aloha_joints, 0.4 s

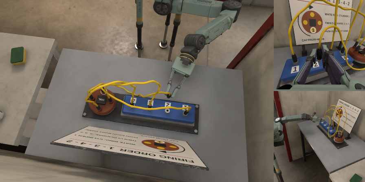R joints -70 97 71 118 112 34 -42, 828 -50 176, 84 -49 -24, -49 -87 6, 15. Torso joints 530. Base. Camera 1116 -191 922, -38 0 -93, 6 100 -2
[-1.218, 1.689, 1.234, 2.065, 1.960, 0.601, -0.725, 0.12, 0.530, 0.000, 0.000, 0.000]

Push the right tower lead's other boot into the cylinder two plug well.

[-1.176, 1.634, 1.342, 1.934, 1.886, 0.337, -0.461, 0.00, 0.530, 0.000, 0.000, 0.000]
